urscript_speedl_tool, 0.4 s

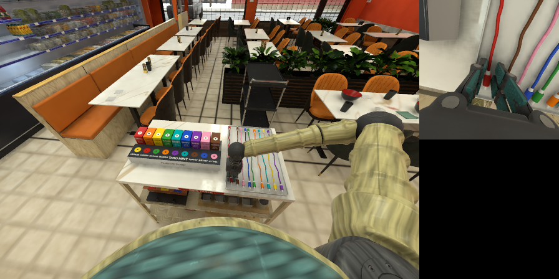R 126 759 436, 0 100 0, 99 0 -12, 20. Base. Head -11 46. Camera 1685, 0 72 70, 100 0 0

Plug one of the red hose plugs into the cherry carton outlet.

speedl(in_tool([-0.001, 0.000, 0.020, 0.00, 0.00, 0.00]), a=5)
rq_move(209)
set_base([0.000, 0.000, 0.000])
set_head([0.00, 0.00])
